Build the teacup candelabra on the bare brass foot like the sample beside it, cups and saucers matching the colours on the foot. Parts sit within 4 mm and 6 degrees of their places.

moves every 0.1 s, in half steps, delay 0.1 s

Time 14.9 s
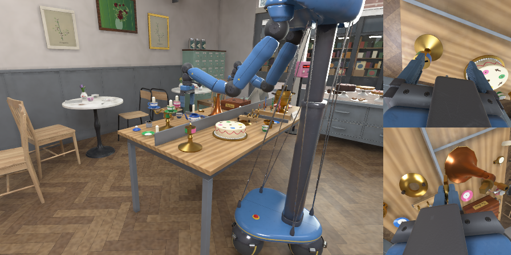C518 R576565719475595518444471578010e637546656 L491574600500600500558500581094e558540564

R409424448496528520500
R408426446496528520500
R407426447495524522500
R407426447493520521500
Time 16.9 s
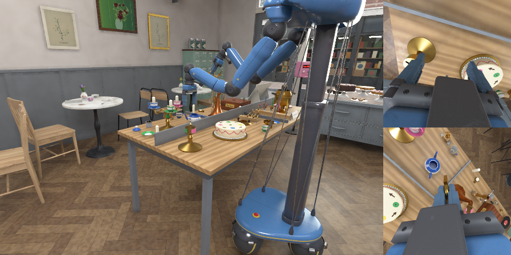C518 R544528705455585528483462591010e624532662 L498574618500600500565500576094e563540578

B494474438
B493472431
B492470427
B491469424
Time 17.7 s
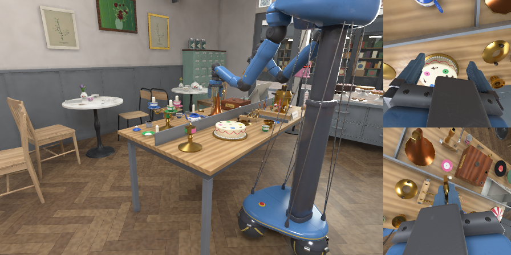C518 R634528751471585544523462590010e689532677 L555574692500600500591500541094e597540629

B493472432
B493474438
B494477445
B495481453
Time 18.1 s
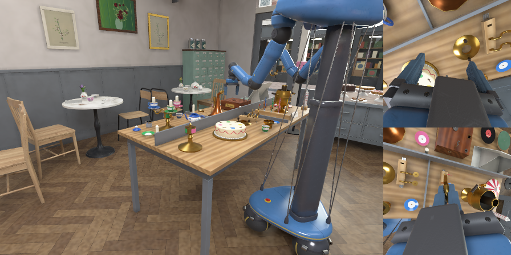C518 R681528758480585549541462583010e717532675 L592574716500600500598500522094e618540645

B497485463
B498489474
B499494485
hold
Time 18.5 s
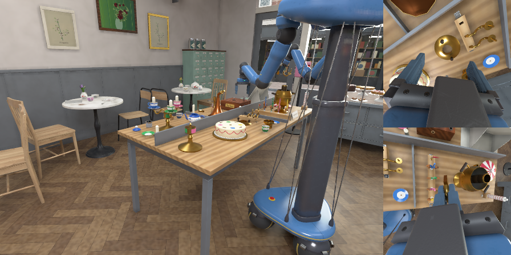C518 R705528758485585551549462579010e730532672 L612573724500600500599500512094e629540651

hold
hold
hold
hold
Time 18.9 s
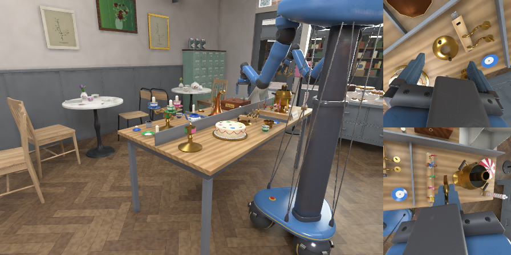C518 R704528758485585551549462578010e730532672 L611574725500600500599500511094e628540651

hold
hold
hold
hold
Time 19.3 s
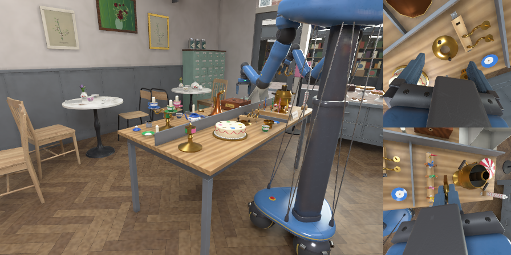C518 R705528758485585551549462578010e730532672 L612574725500600500599500511094e629540651

hold
R501504498 L500504500
R501516498e500518500 L501516498e500518500
R503532499e499534502 L501532498e500536500
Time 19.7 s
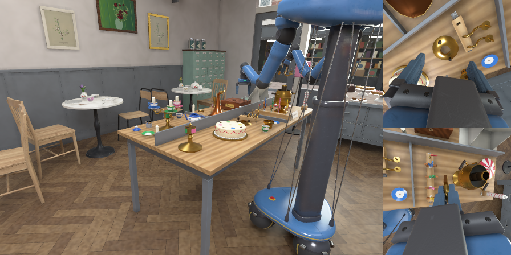C518 R704529758485585551549462578010e730534672 L611574725500600500599500511094e629541651

R500546500e500544500 L500546500e500544500
R499550502e502546496 L499550502e501542498
R498548499e502544496 L500548500e501542498
R501540498e500540500 L501542498e501542498
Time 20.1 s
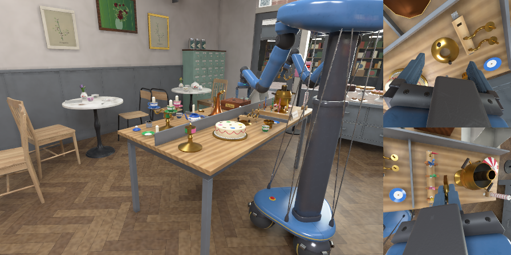C518 R705539758485585551549462578010e730544671 L611585725500600500599500511094e629551650

R501536498e499540502 L501538498e500540500
R501536498e499540502 L501536498e500540500
R501538498e500540500 L500538500e500540500
R500536500e499538502 L500536500e499540502
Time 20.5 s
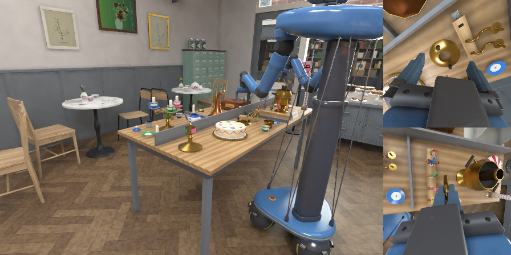C518 R705548758485585551549462578010e730553671 L612594725500600500599500511094e629560650

R500526500e497534507 L500528500e498538504
R501510498e498520506 Le498524504
R501500498
hold
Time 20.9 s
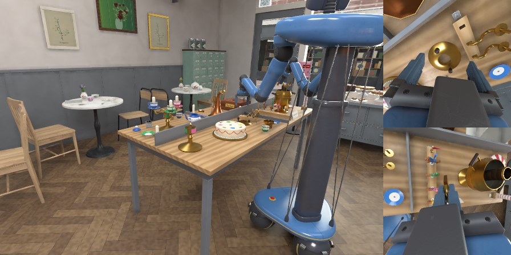C518 R705553758485585551549462578010e730557672 L611598725500600500599500511094e629565651

hold
hold
L508504512500510500460
L519506528500522500460
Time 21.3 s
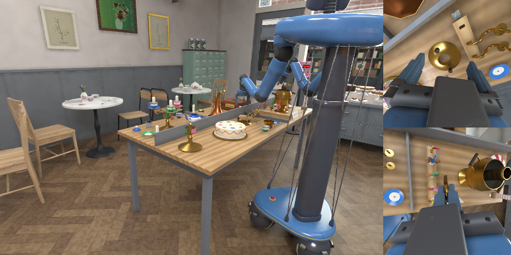C518 R705553758485585551549462578010e730557672 L612598725500600500599500510094e629565652

L534508547497538501460
L548510562497550501500
L560512569497560501460
L568510570497566501466
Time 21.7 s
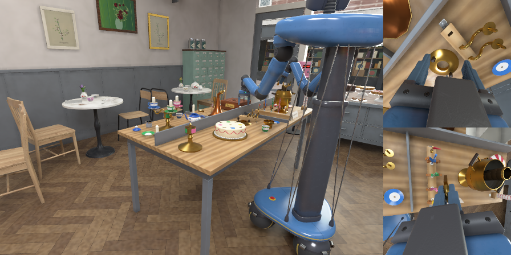C518 R705553758485585551549462578010e730557672 L620601736499600498598500479057e632558662

L567506561497562501500
L560504547499554502500
L545502532500540500500
L531500520500526500500
